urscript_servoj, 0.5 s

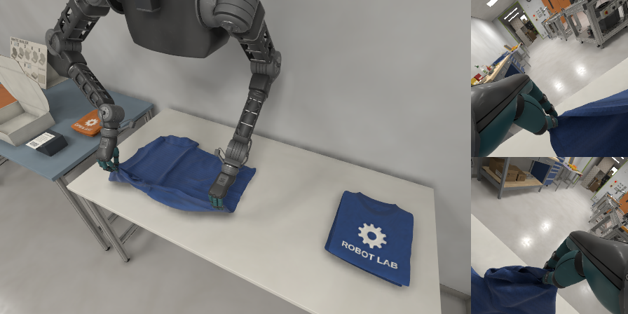R joints 14 56 -81 115 -18 -51 85, 291 -179 979, -1 1 -100, 98 21 -1, 0, tips 14 42 125, 22 52 126, 4 51 125, -12 47 121. L joints -49 2 3 104 21 -9 -20, 228 258 927, 18 0 -98, -98 1 -18, 0, tips 17 -40 124, 21 -53 126, 2 -46 125, -13 -47 122. Torso joints 687. Base. Camera 725 602 1745, -64 -34 -69, -46 89 0
servoj([0.2426, 0.9767, -1.4143, 2.0036, -0.3106, -0.8831, 1.4785]) # right
rq_move(255) # right
set_thumb([0.014, 0.042, 0.125]) # right
set_index([0.022, 0.052, 0.126]) # right
set_middle([0.004, 0.051, 0.125]) # right
set_ring([-0.012, 0.047, 0.121]) # right
servoj([-0.8471, 0.0292, 0.0514, 1.8223, 0.3701, -0.1636, -0.3416]) # left
rq_move(255) # left
set_thumb([0.017, -0.040, 0.124]) # left
set_index([0.021, -0.053, 0.126]) # left
set_middle([0.002, -0.046, 0.125]) # left
set_ring([-0.013, -0.047, 0.122]) # left
set_torso([0.687])
set_base([0.000, 0.000, 0.0000])

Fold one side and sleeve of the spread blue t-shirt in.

servoj([0.3984, 0.9283, -1.4306, 1.8440, -0.0450, -0.7389, 1.2704]) # right
set_thumb([0.020, 0.081, 0.102]) # right
set_index([0.019, 0.026, 0.113]) # right
set_middle([0.005, 0.040, 0.119]) # right
servoj([-0.6454, -0.0206, 0.0793, 1.7436, 0.1977, -0.4211, -0.2330]) # left
set_thumb([0.020, -0.076, 0.104]) # left
set_index([0.019, -0.028, 0.114]) # left
set_middle([0.005, -0.037, 0.119]) # left
set_base([0.000, 0.000, -0.0001])
